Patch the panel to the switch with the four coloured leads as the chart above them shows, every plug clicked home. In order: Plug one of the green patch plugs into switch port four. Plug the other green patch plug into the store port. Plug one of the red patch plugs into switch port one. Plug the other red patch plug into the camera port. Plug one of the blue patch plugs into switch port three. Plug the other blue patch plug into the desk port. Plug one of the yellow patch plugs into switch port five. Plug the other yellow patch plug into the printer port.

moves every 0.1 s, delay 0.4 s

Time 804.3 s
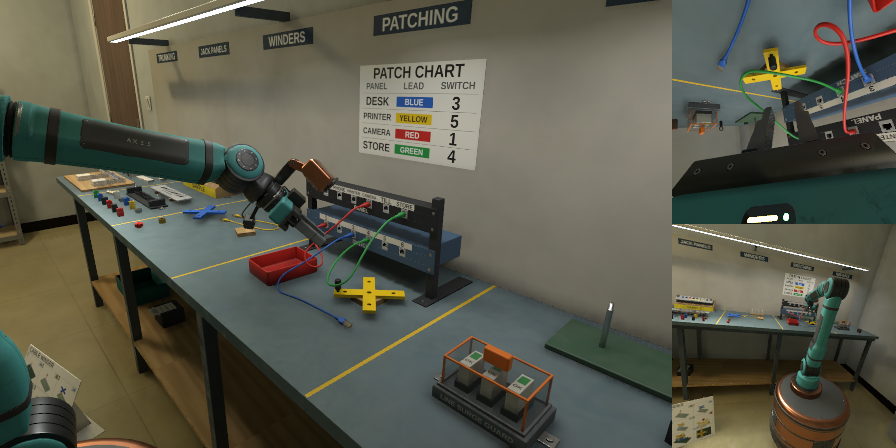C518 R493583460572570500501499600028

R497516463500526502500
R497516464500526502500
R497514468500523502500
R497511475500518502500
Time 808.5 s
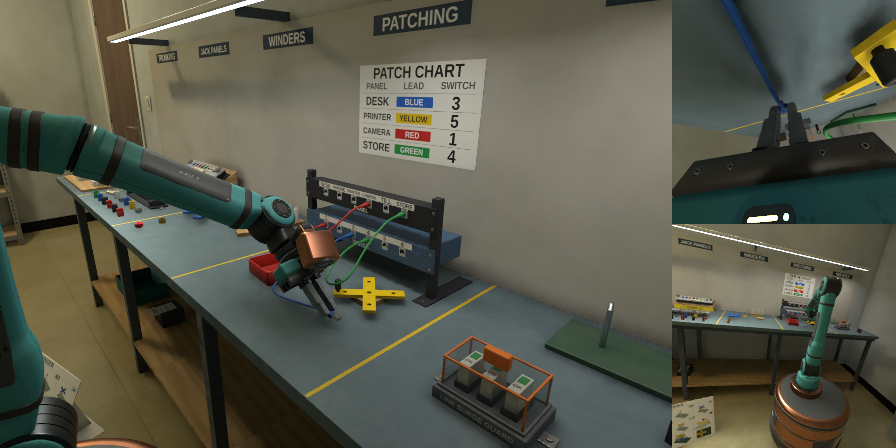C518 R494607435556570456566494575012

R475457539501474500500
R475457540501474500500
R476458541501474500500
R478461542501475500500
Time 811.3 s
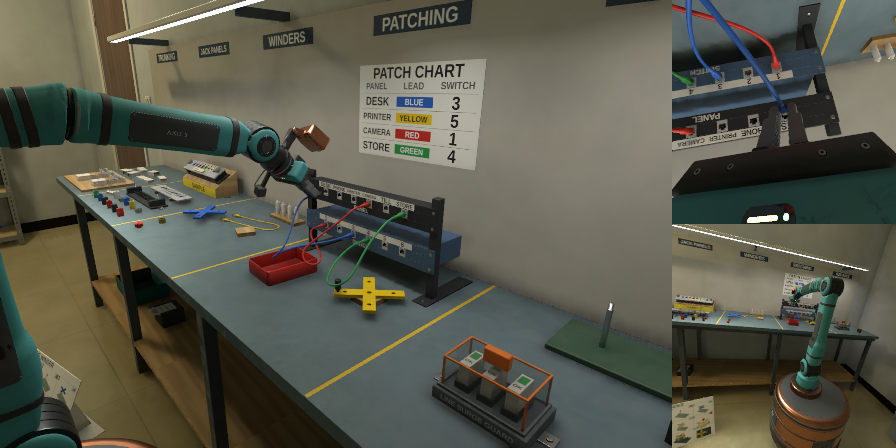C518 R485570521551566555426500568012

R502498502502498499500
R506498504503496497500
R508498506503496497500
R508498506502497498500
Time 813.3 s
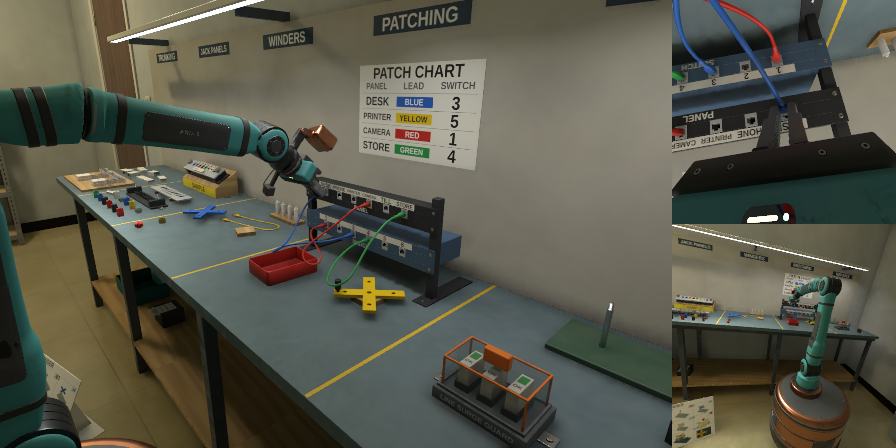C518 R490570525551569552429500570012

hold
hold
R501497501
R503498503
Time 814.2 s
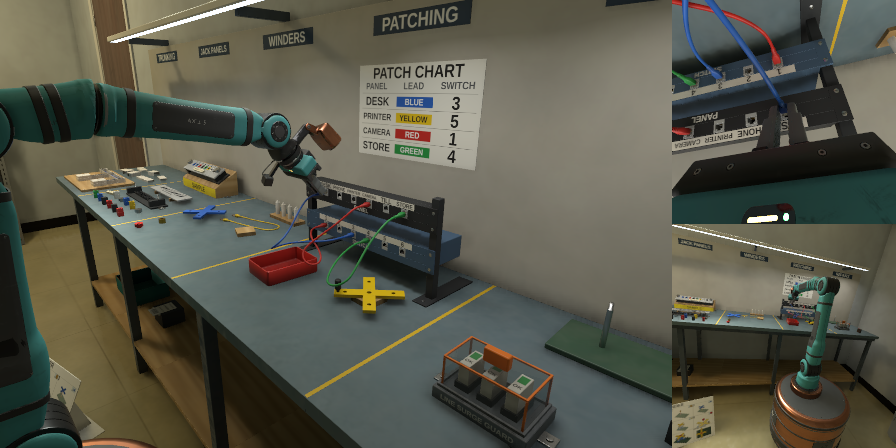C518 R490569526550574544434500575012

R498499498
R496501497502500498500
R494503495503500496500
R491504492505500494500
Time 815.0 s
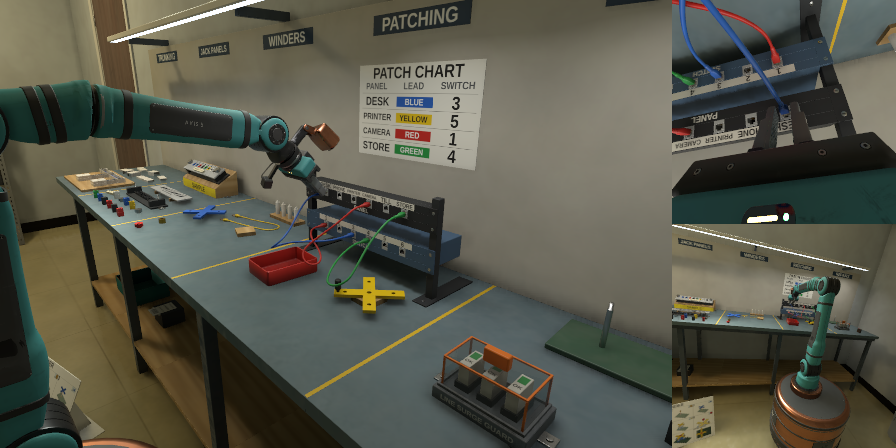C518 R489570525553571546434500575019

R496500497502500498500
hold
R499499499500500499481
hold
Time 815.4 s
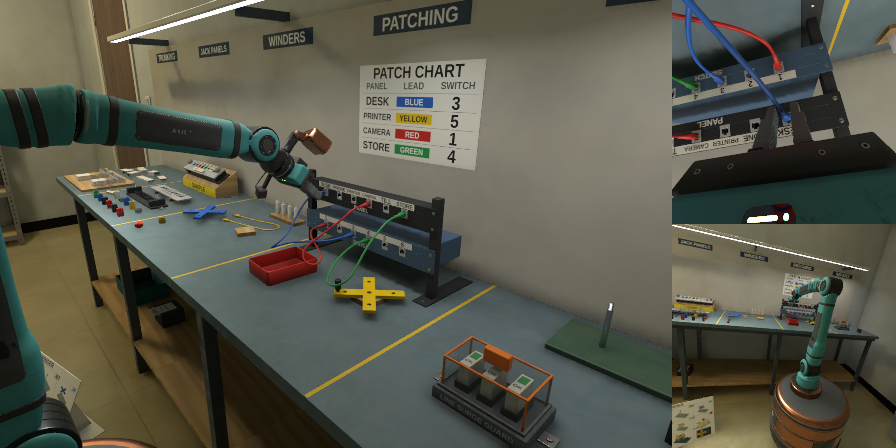C518 R487572522557565550434500575019

hold
hold
hold
R502498502
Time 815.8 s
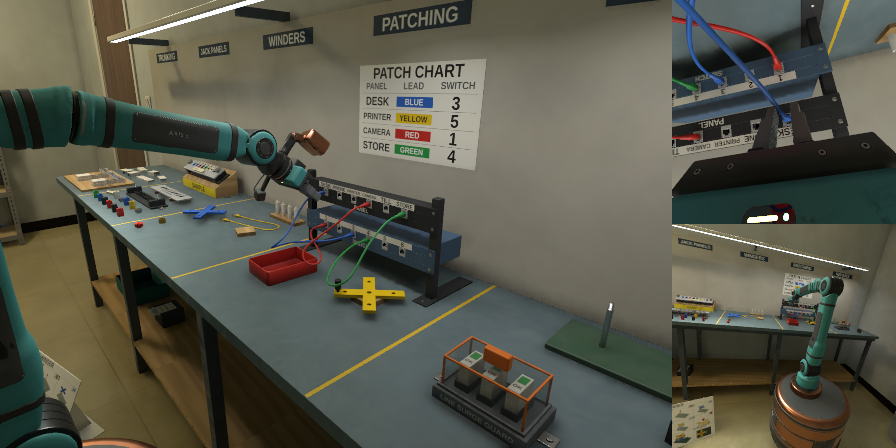C518 R486572522558564551434500575007

R505499504
R507499506
R508499507
R508500507
R507500506
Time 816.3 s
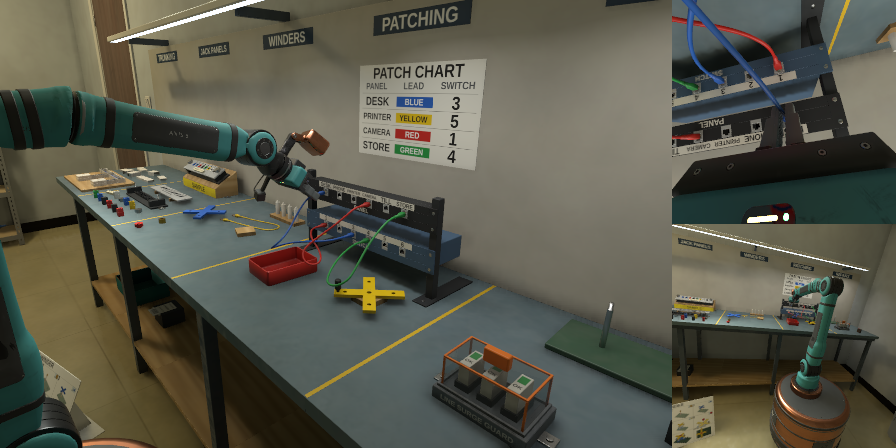C518 R486572522558564550434500575006

R508501507
hold
R509501507
hold
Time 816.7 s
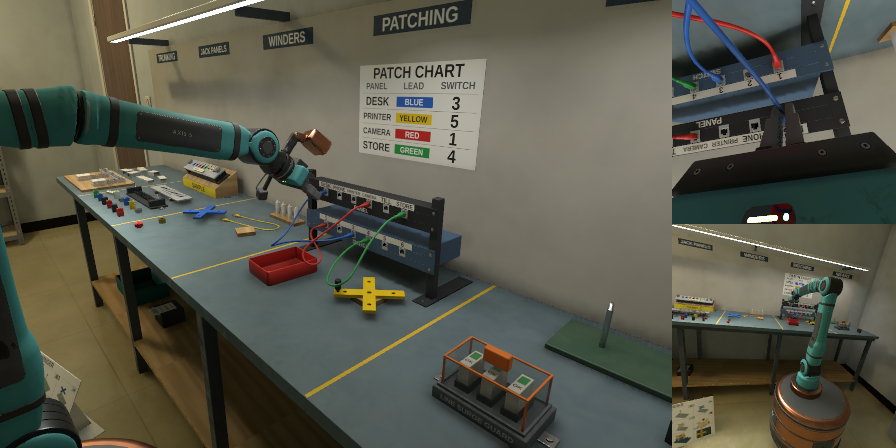C518 R488572523557565550434500575006

hold
R505501504
R501500501
R499500499
R498500498
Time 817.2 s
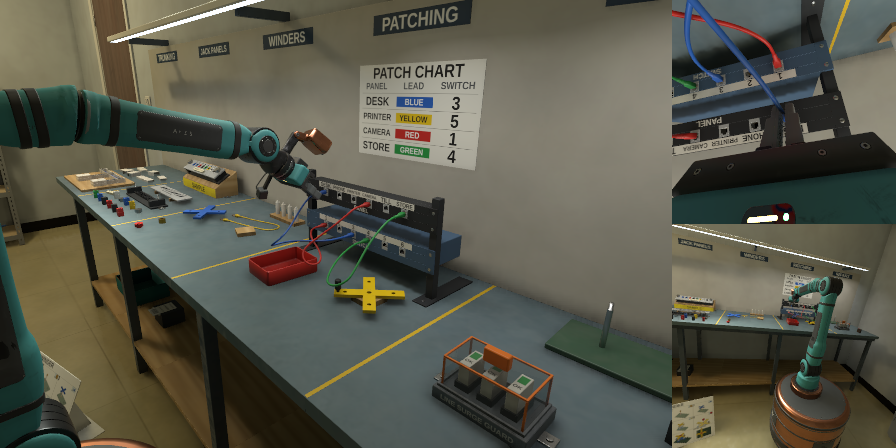C518 R488572523557565550434500575006

hold
hold
hold
R498499498500500501523
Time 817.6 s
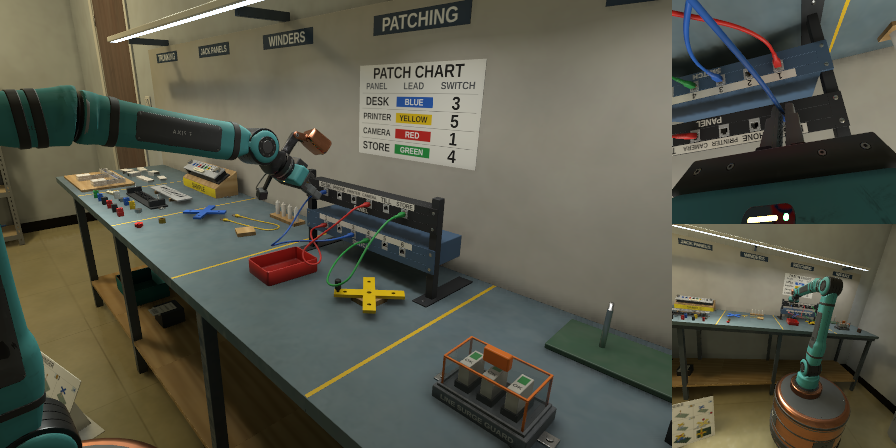C518 R488572523558564550434500575006

hold
hold
hold
R498497498
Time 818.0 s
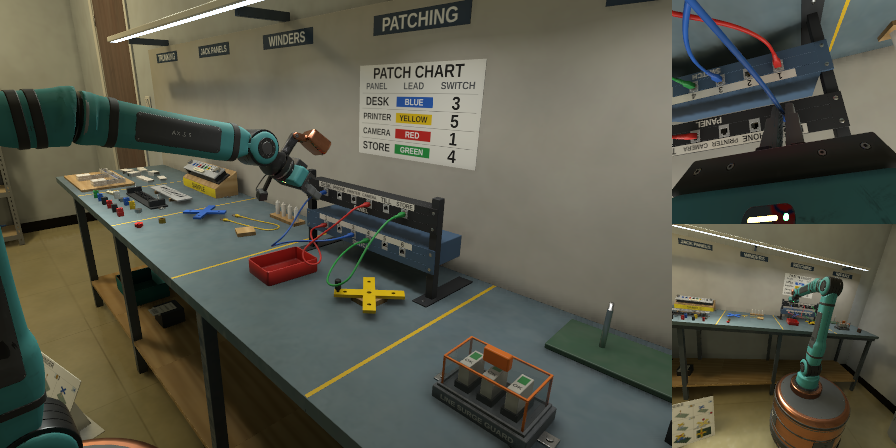C518 R487572523558564551434500575012

R492491493
R484483486
R473473476
R463468471500499499500
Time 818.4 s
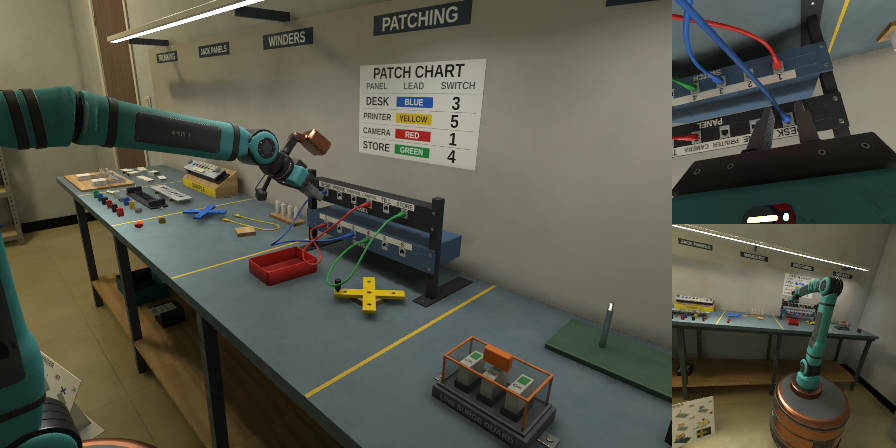C518 R487572523557564551434500575029

R456473482499493499500
R452483500499487500500
R455497522498481500500
R459507537498477500500
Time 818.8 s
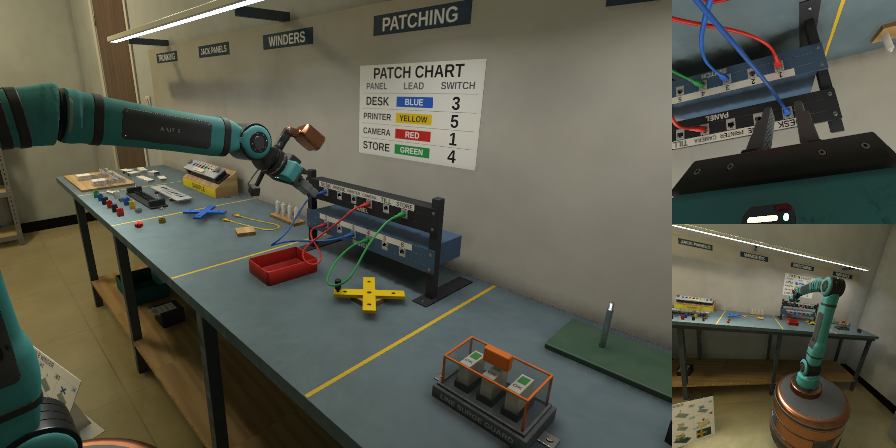C518 R481566518557564551434500575029

R462512545498475500500
R463515549498474500500
R464515550498474500500
R464515550498474500500
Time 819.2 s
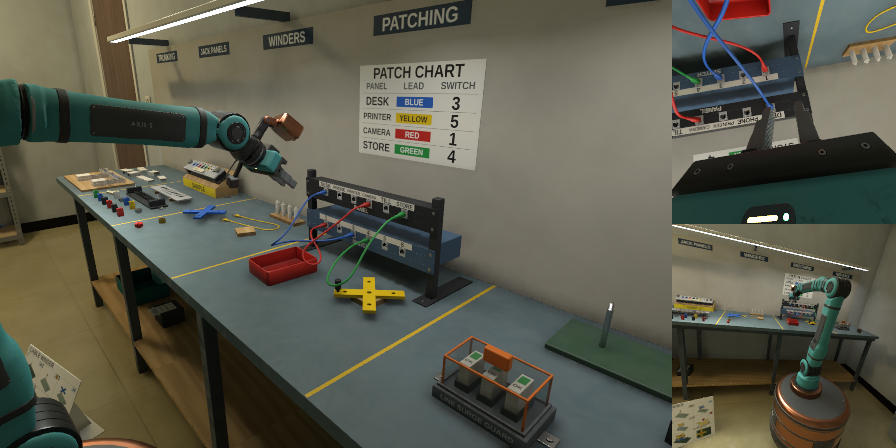C518 R467563521549565558422502563029

R464515549498474501500
R463516549498474501500
R463515549498474501500
R463515549498474500500
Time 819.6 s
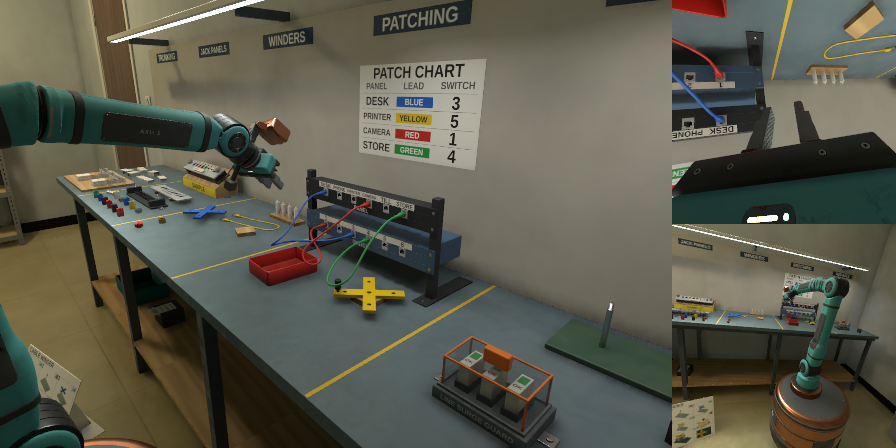C518 R455568536532567568408504540029

R463515548498474500500
R463515548498474500500
R463515548498474501500
R463516547498474501500
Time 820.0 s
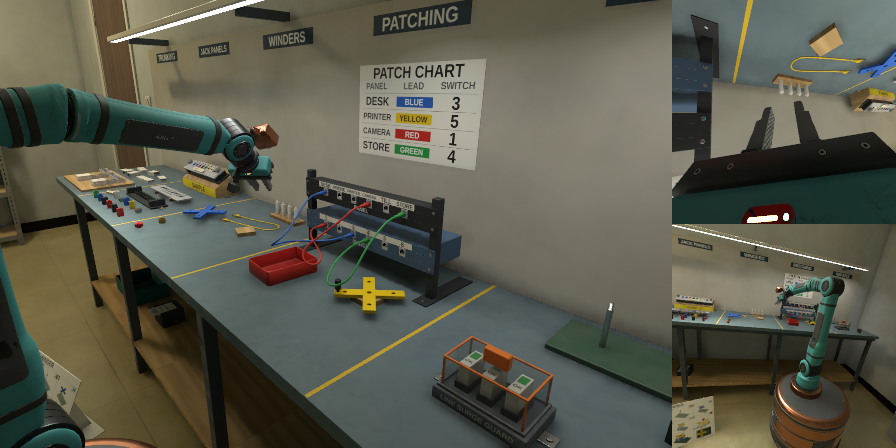C518 R444573551512569572401504513029

R463516547498474501500
R463516546498474500500
R463515546498474500500
R463515546498474500500
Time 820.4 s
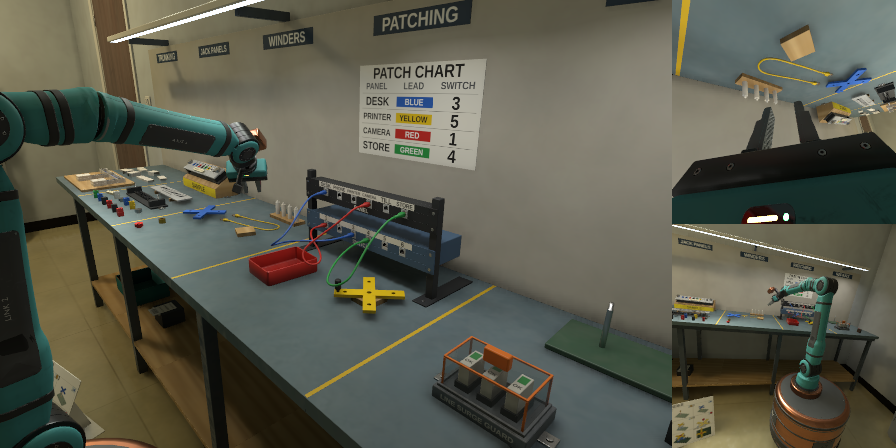C518 R433578566492571570401504485029

R464515546498474500500
R464516545498474501500
R464515545498474501500
R464515544498474501500
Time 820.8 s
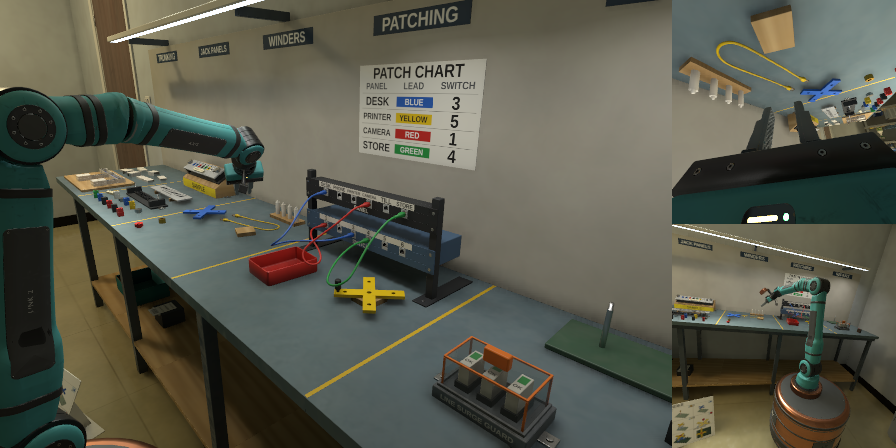C518 R421583581473573563409503458029

R466514542498475500500
R468514539498477500500
R473511532498481500500
R479508525499485501500
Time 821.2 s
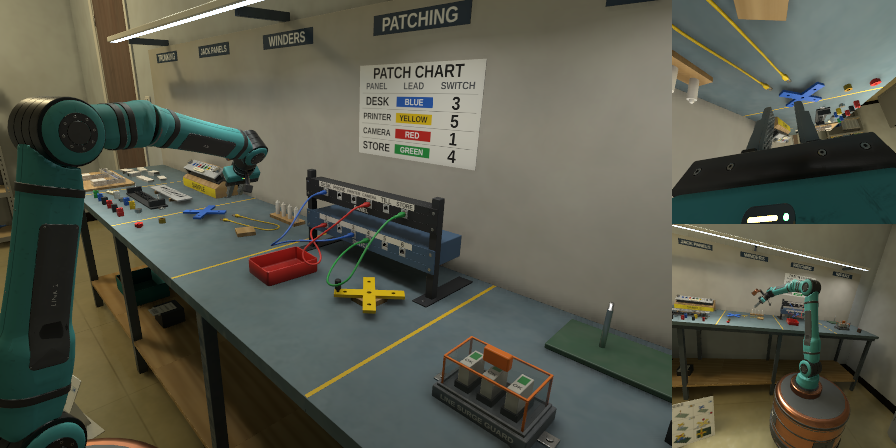C518 R410588596457574551425502434029

R487504514
hold
R497499501500498500500
hold
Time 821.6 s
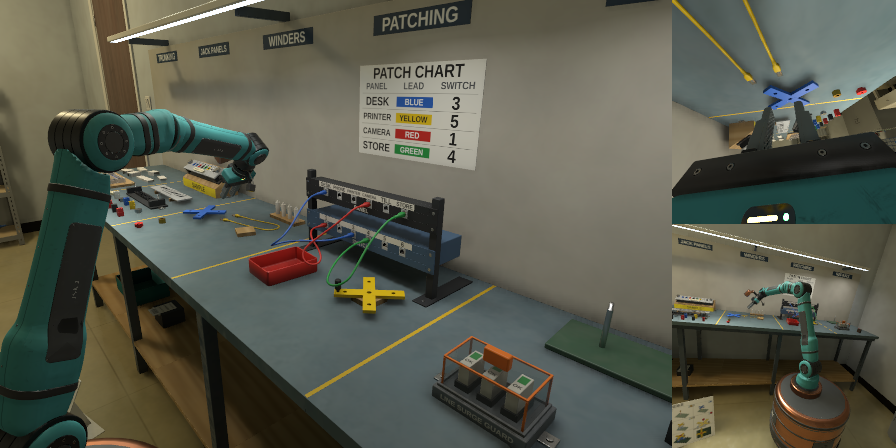C518 R402593607447575538442500419029

hold
hold
hold
hold
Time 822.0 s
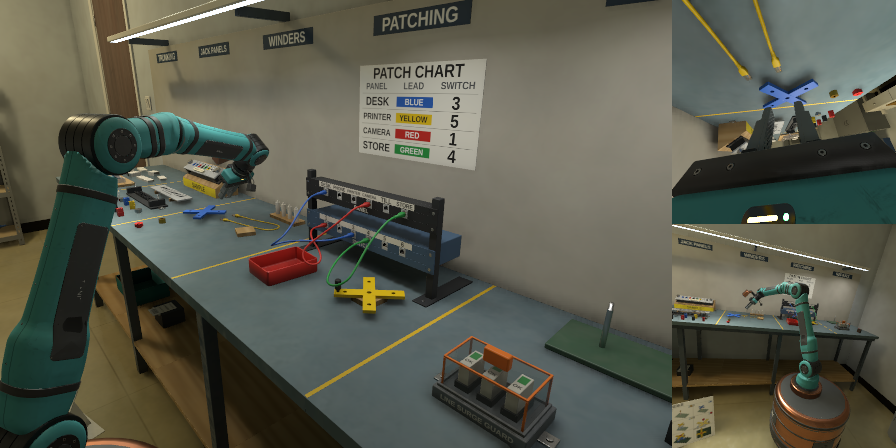C518 R400593609445575536445500416029

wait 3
R498509500501500501492
R497520501501500502500
R496535502502499503500
R495543502502499504500
R495542502503499504500
R496535501
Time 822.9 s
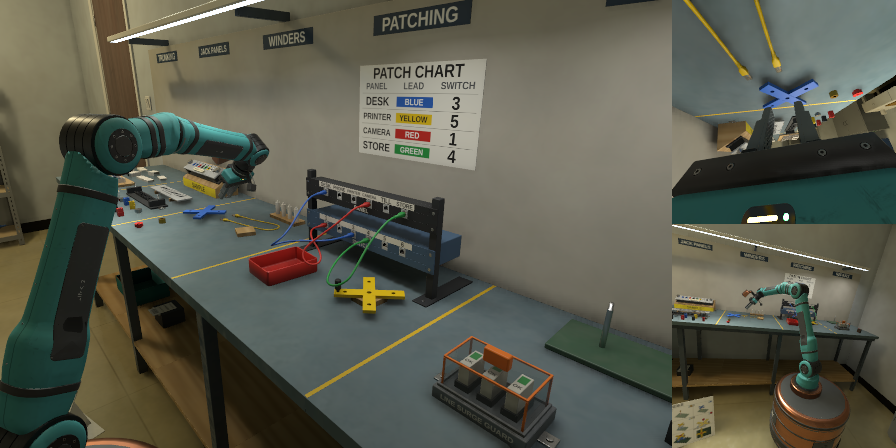C518 R400594609444575536445500416021

R497526500
R498518500
R499513500
R499511499
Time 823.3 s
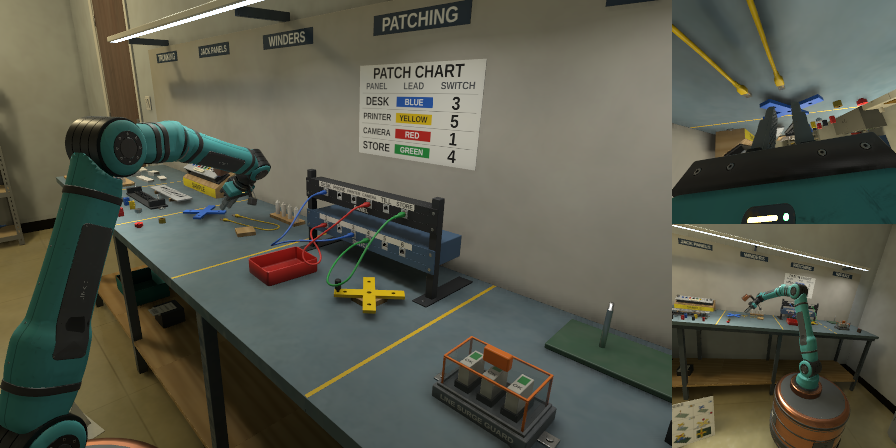C518 R399607610441572537446500416021

hold
hold
hold
R499499500500500500479
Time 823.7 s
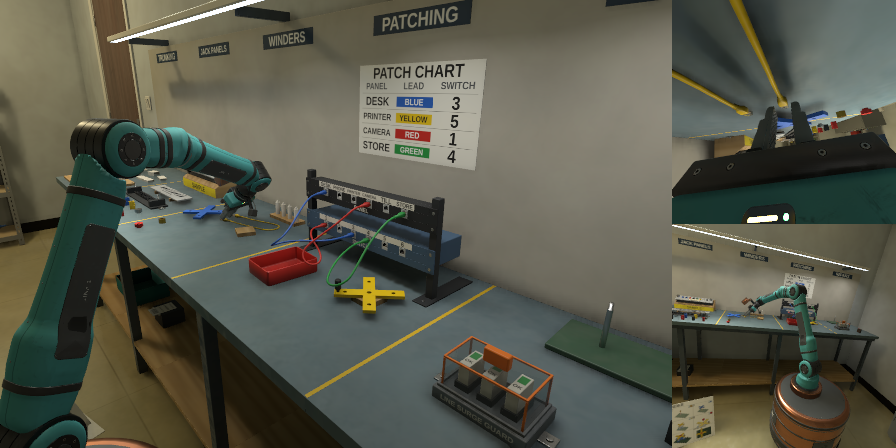C518 R399614610440571538446500416021

hold
hold
R499499499
hold
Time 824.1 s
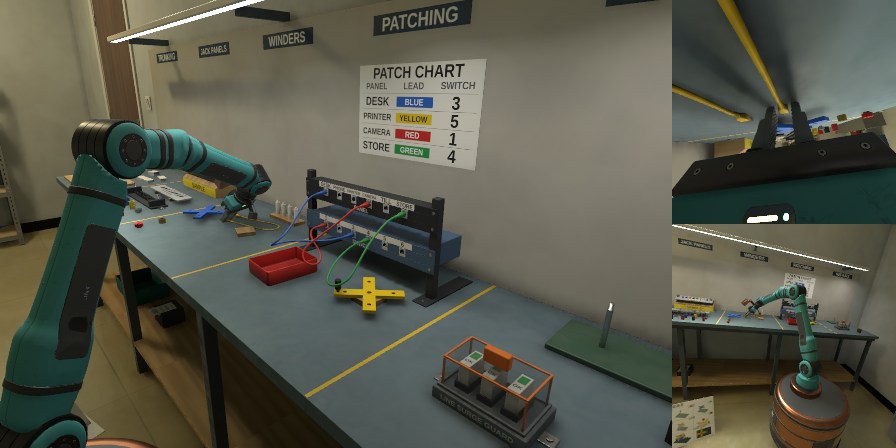C518 R399616610440571538446500416019

hold
R499491499
R500483500
R502471501
R504462502500501500500
R508454503500503499500
R512447505500504499500
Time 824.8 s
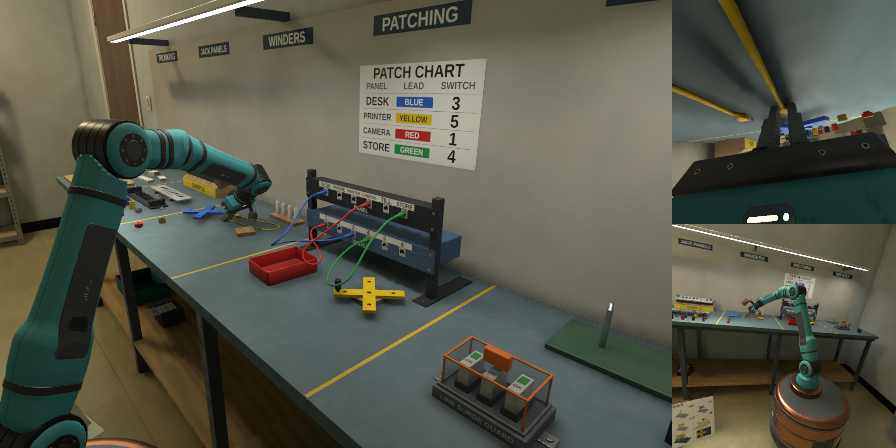C518 R399615610440571538446500416012

R514440506499505498500
R515434507499506498500
R515429508499508498500
R514426508499509499500
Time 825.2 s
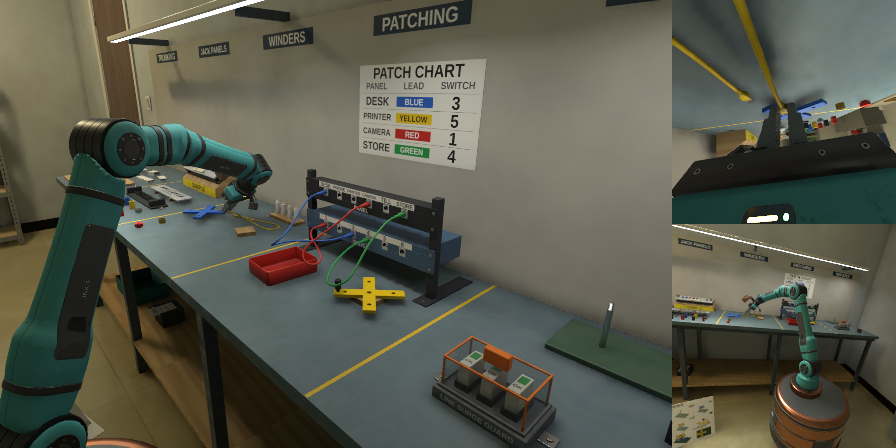C518 R400604611441571539445500417012

R511424507499510499500
R507424506499510499500
R501424505500511499500
R497423504500512499500
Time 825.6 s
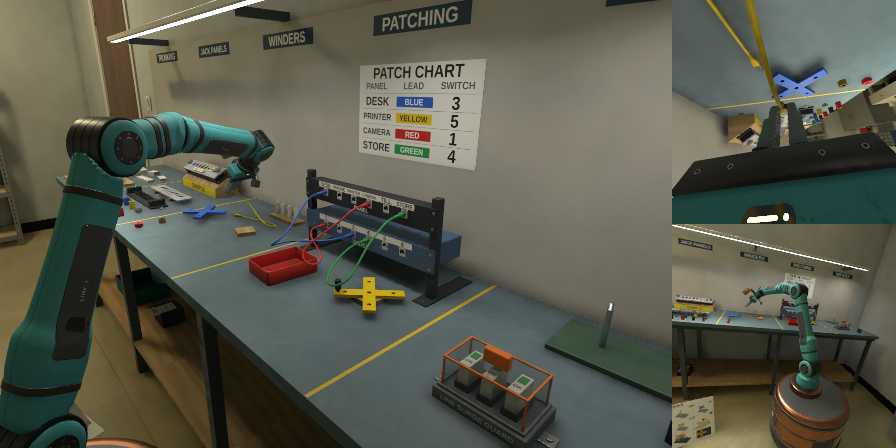C518 R405583614445573542439500421012

R493423502500512499500
R490423500500513499500
R486424498501513499500
R481425495501514500500
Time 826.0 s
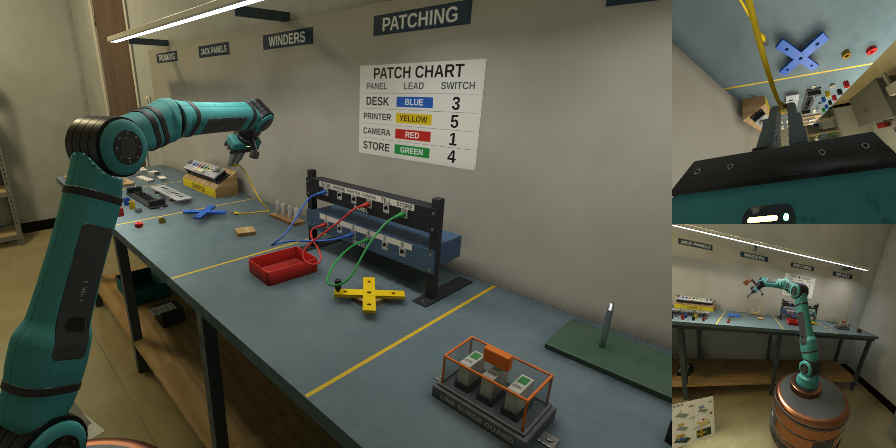C518 R408560616451574546431499428012

R475430489501516500500
R471436483500517500500
R465444476500518500500
R462451469501519500500
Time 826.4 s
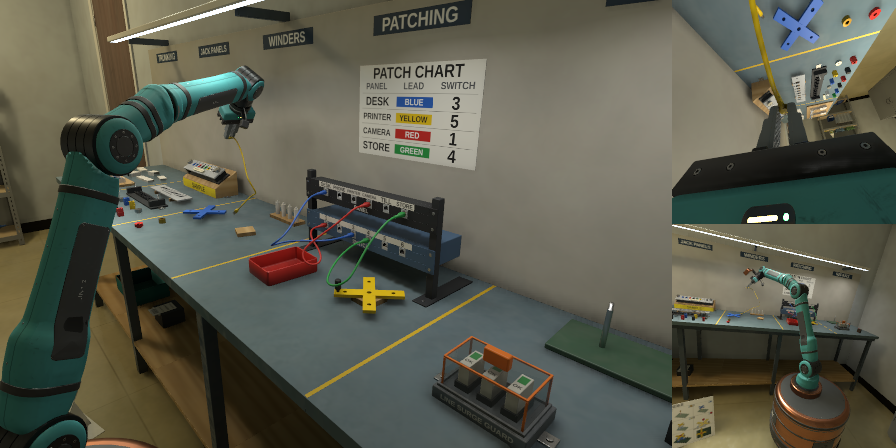C518 R405536616459575552421500438012

R463459461501520500500
R466464453501521500500
R473469446500522500500
R482475441500522500500
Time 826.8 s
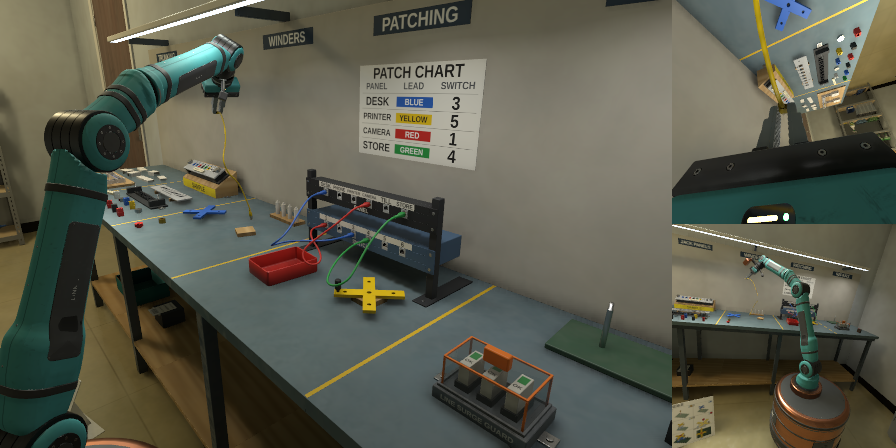C518 R396516611469575559411499454012

R492480436500521499500
R501483433500520499500
R510485431500519499500
R517486430500519500500
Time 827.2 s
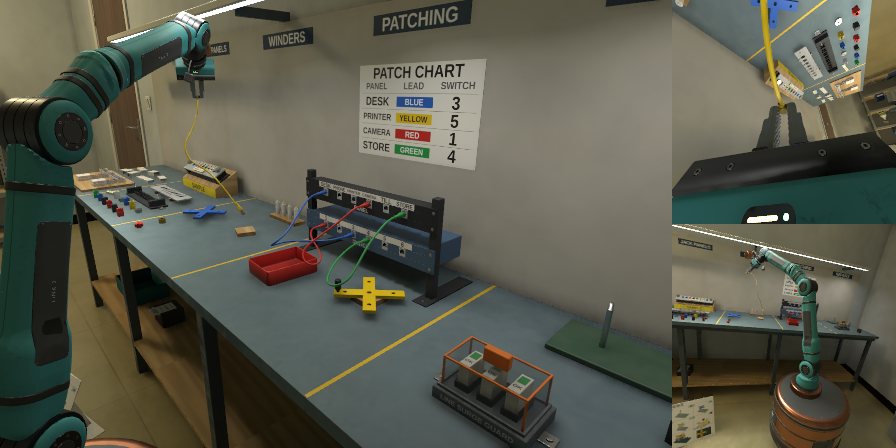C518 R386505597483574565403499476012

R525487429499518500500
R529487428499518500500
R532487428499517500500
R533488429500517499500
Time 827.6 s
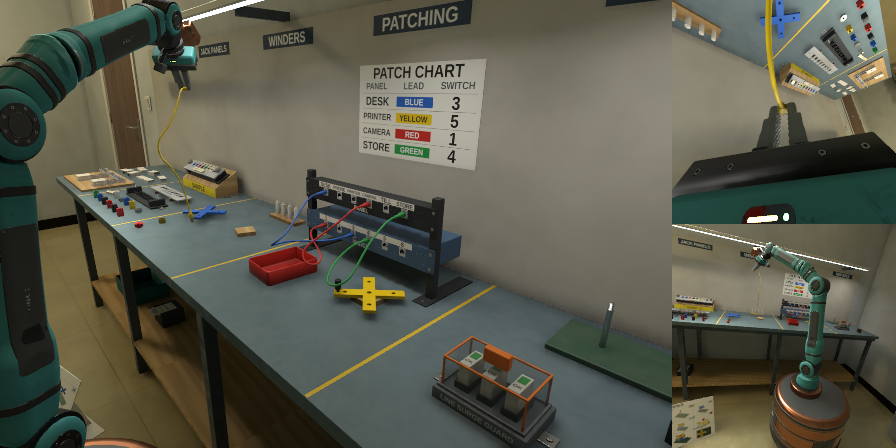C518 R386500576498574567400500498012

R534488429500517499500
R536489429499517499500
R537490430499517500500
R539492431499517500500
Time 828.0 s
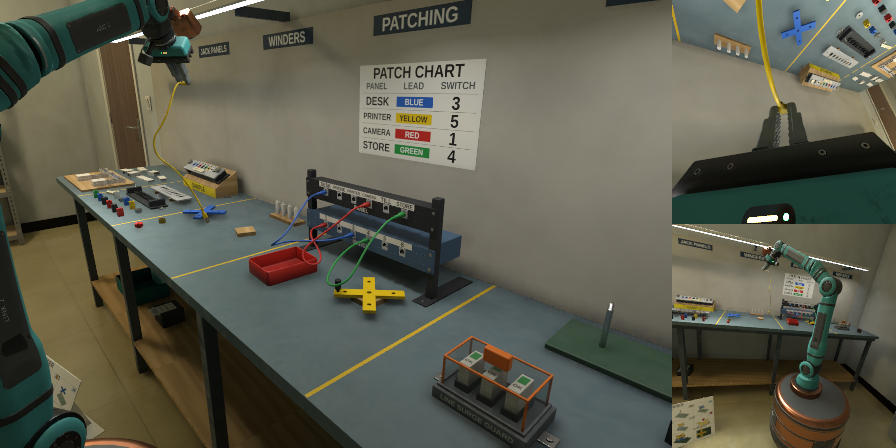C518 R395497554511574566401499517012

R540493432500517499500
R542495432500517499500
R544497433500517499500
R546498434500516499500
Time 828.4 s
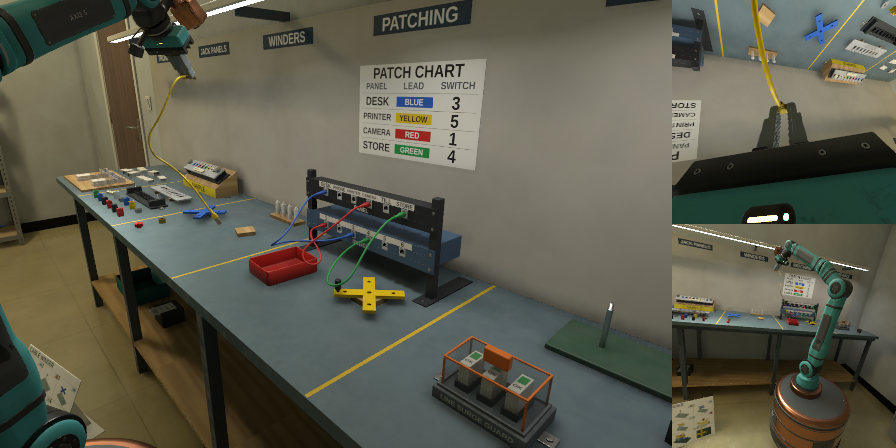C518 R407494532523574563406499534012

R548500435500516499500
R547501440500515499500
R535501456500512499500
R521501475
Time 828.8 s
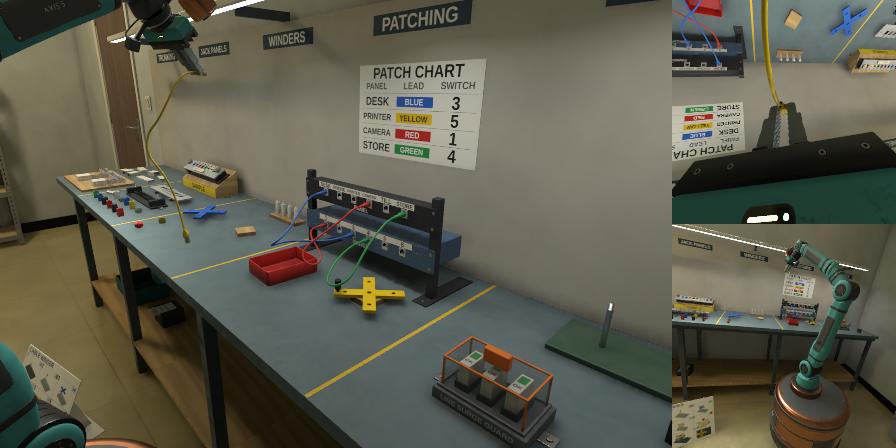C518 R420492511534574559414499551012

R508500490499503499500
hold
R500499498
hold
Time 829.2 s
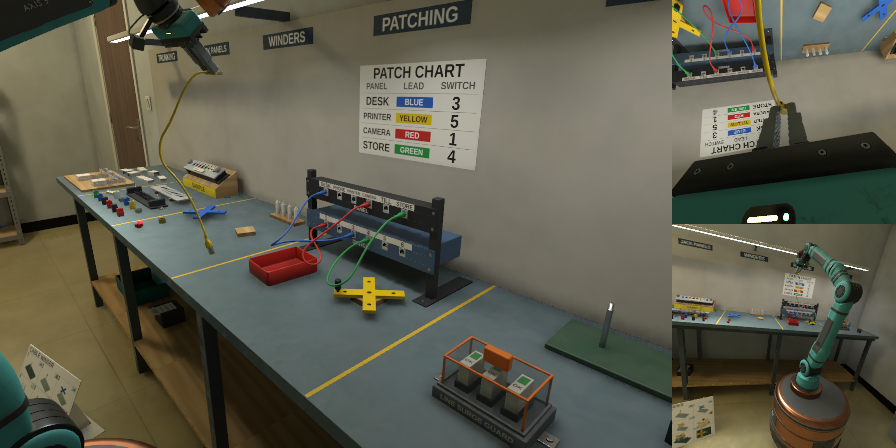C518 R433493494543573553423499563012

hold
hold
R501499498
hold
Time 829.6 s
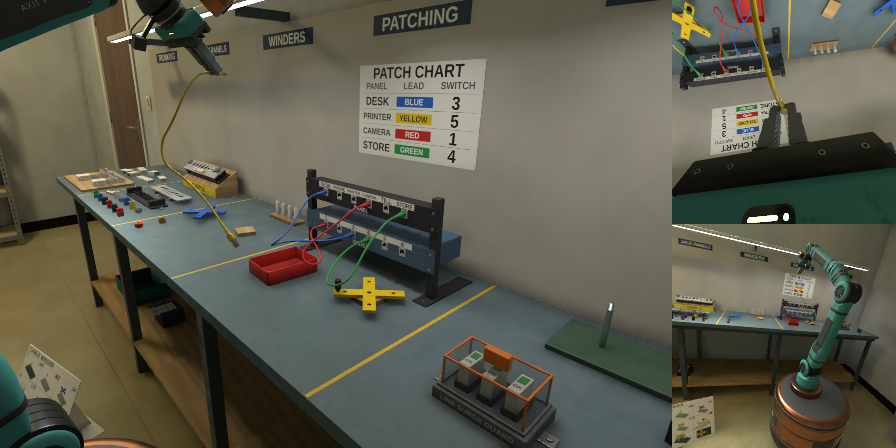C518 R434493493544573552423500564012

hold
hold
hold
hold
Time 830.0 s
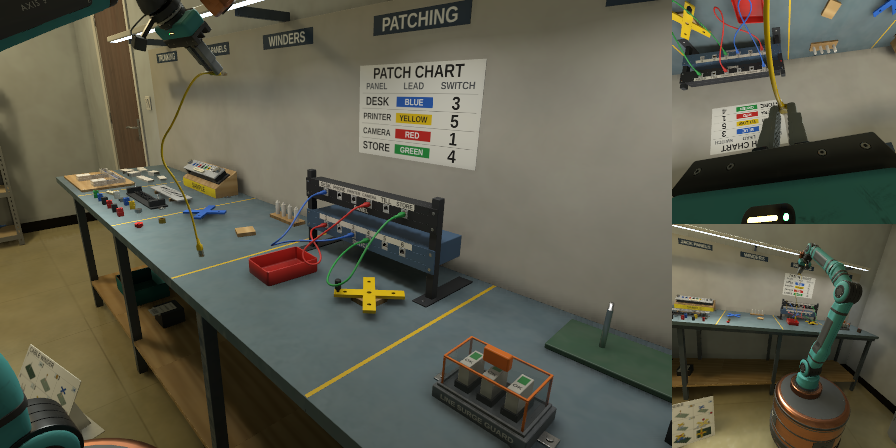C518 R434493493544573552423500564012

hold
R516501480500505500500
R532502462501509499500
R546504445501513499500
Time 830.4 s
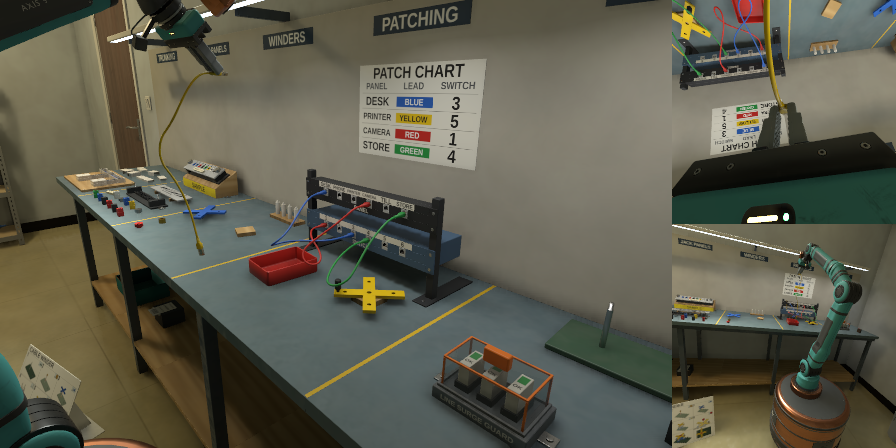C518 R435493493544573552423500564012

R550504440501515499500
R552505439500516499500
R552506439500516499500
R551507440500515498500
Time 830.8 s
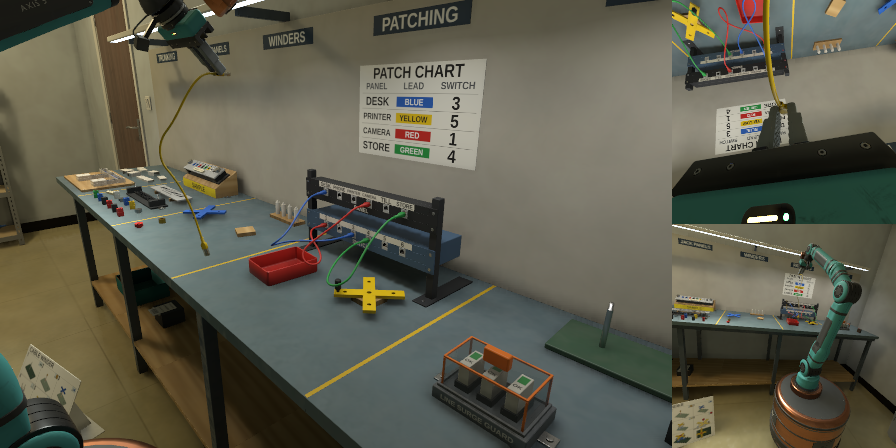C518 R440494487547573550427500568012

R548508443500515498500
R542511450500513499500
R536515458500511499500
R528518466500509499500
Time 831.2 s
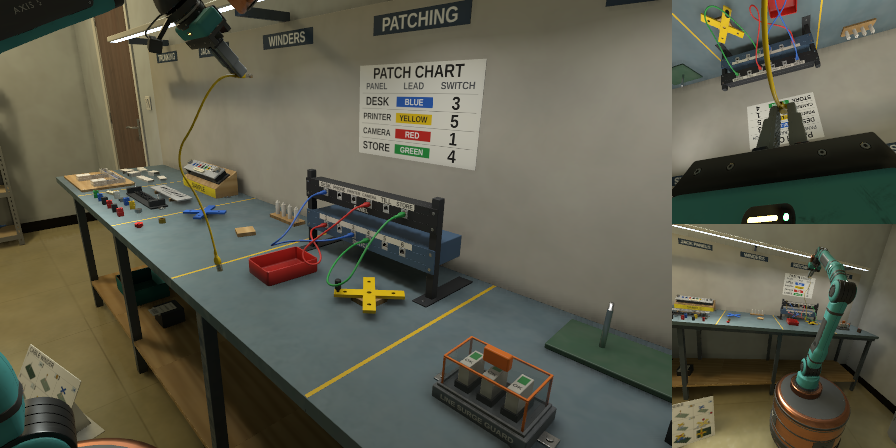C518 R456495468555572543439500579012

R522521472500507499500
R516523479500505499500
R511526485500504500500
R507527491
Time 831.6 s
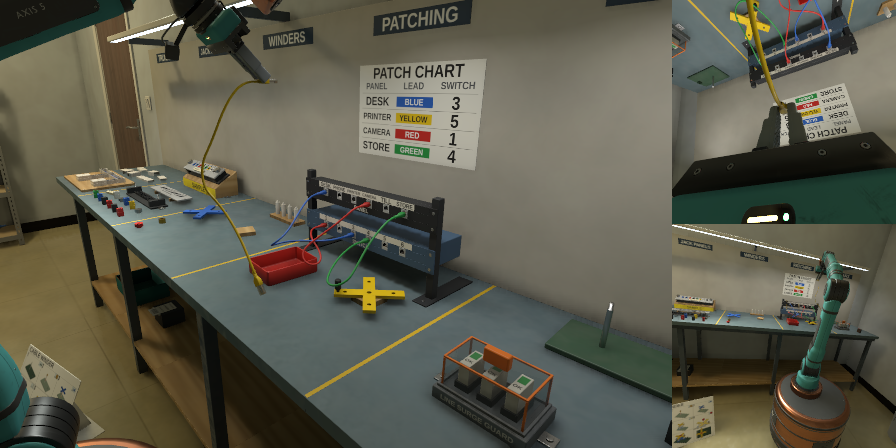C518 R469499453561571536450500586012

R503529494
R502530497
R500531498
R500534499
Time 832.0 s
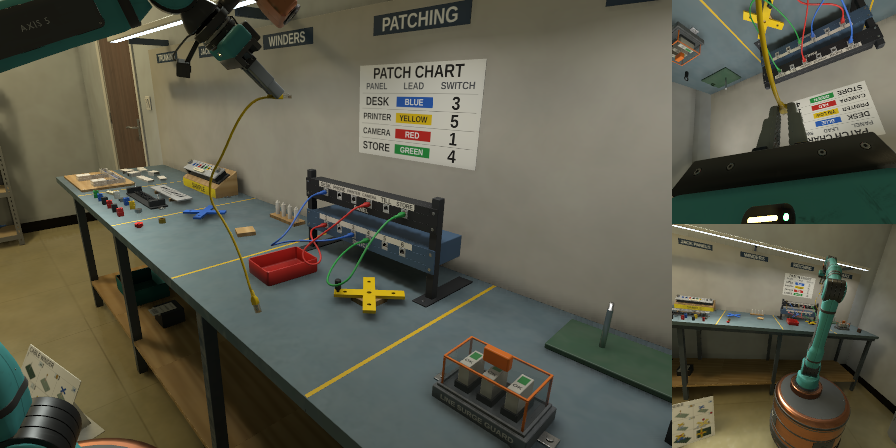C518 R475507447563571532455500589012

R499539499
R499546499
R500552499
R501557500
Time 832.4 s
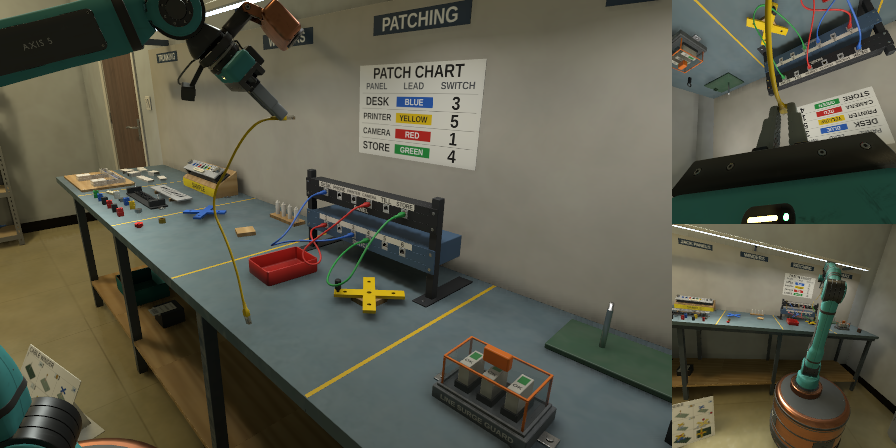C518 R476517446563571532456500590012

R504561501500499500500
R508564504500497499500
R514565508501496499500
R521564513501494499500
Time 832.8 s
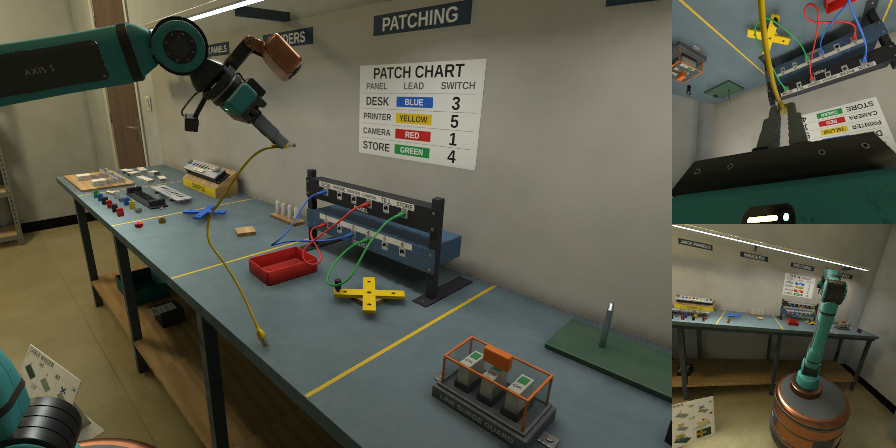C518 R476531446563571532456500590012

R528561518501493499500
R535557522502490498500
R540553526502489497500
R545549528503488497500
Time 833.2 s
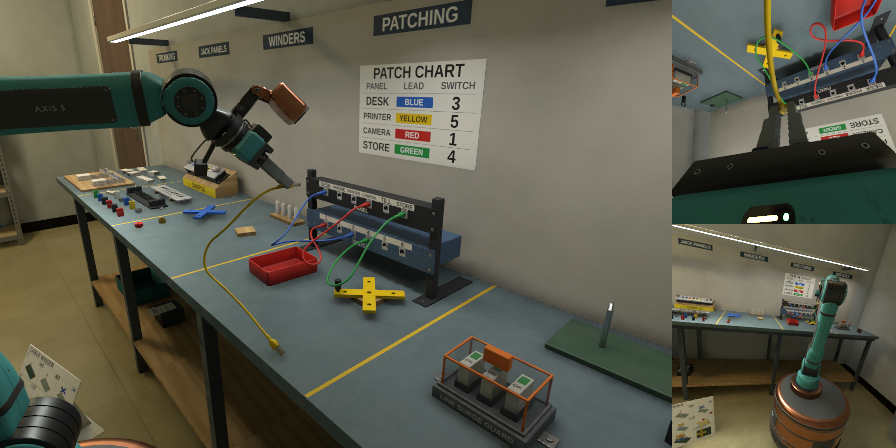C518 R478551448563570534453500588012

R548545530503487497500
R549540531503487497500
R548535531502488497500
R544530530502490497500
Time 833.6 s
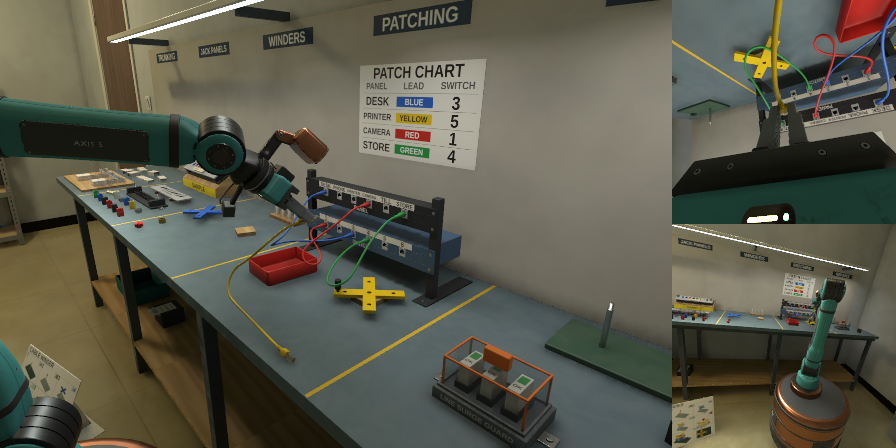C518 R489570456561568541444500583012

R541526529502491498500
R536522527502493498500
R532518524501495498500
R525514520501496499500
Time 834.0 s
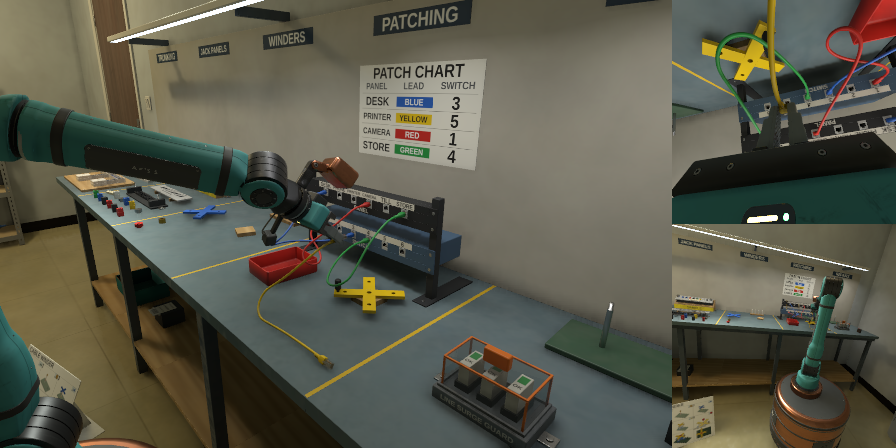C518 R505583466556565551433500574012

R518510515
R513506511
R510504509
R507502506
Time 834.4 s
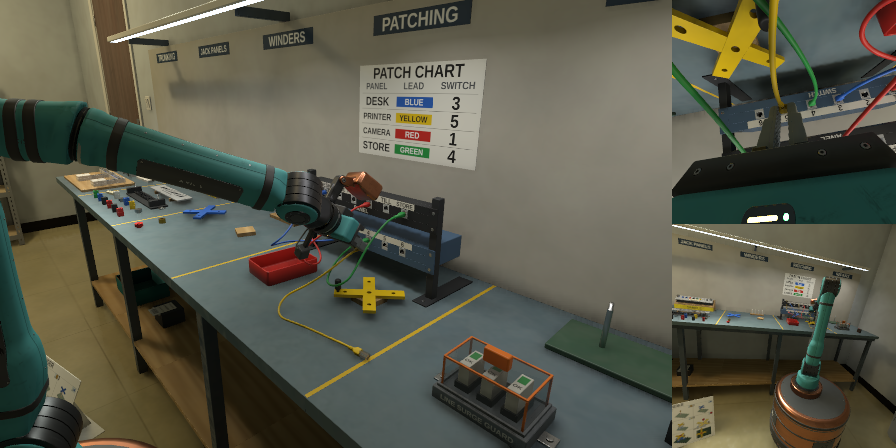C518 R517590474553564556428500569012

hold
R501499500500500499500
R499498499
hold
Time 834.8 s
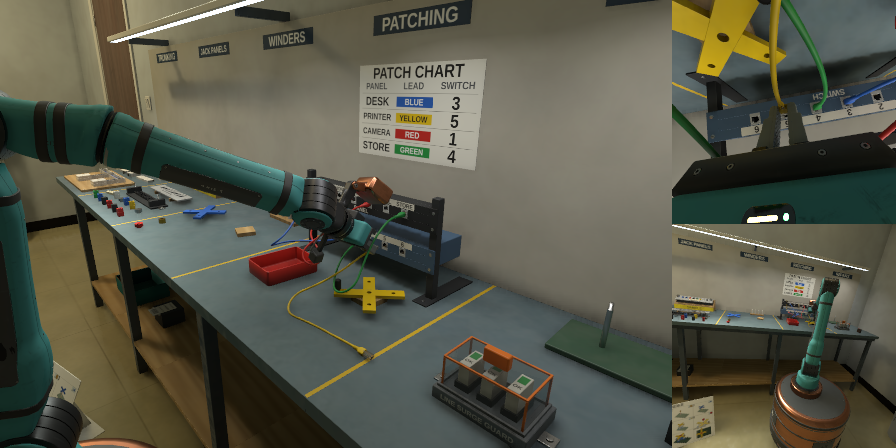C518 R522593478552563557427500568012

hold
R502499502502497499500
R506498505504495497500
R508498507
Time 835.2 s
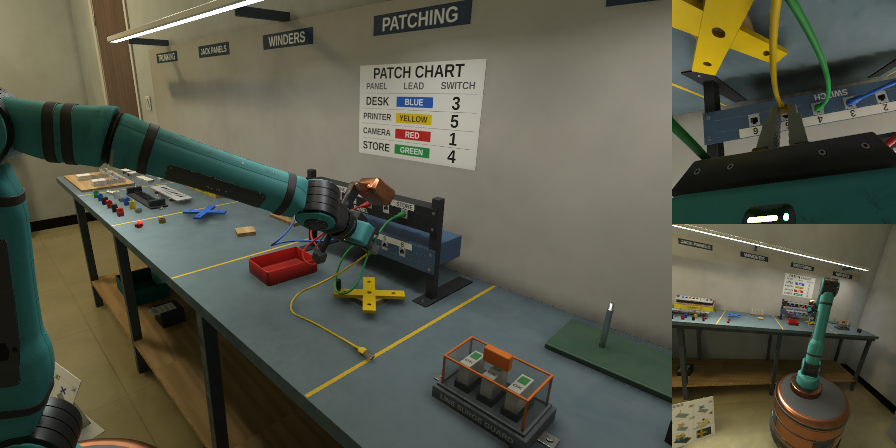C518 R522593479553563557427500568012

R508498507
R506498506
R505499505
R503500502
